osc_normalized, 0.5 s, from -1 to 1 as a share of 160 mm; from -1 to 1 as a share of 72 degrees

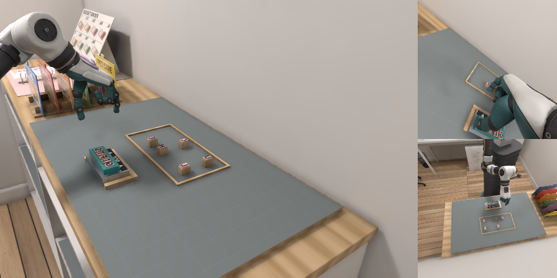R 456 -326 130, 0 0 -100, 90 -43 0, 47, tips 15 4 125, 15 89 125, 7 43 74, -10 40 66, -21 39 59. Base. Camera -60 -945 440, 77 46 -45, 52 -86 2

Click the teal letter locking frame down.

[0.032, 0.030, -0.003, 0.000, 0.000, 0.000, 0.02, 0.000, 0.000, 0.000, 0.000, 0.000, 0.000, 0.000, 0.000, 0.000, 0.000, 0.000, 0.000, 0.000, 0.000, 0.000, 0.000, 0.000, 0.000]
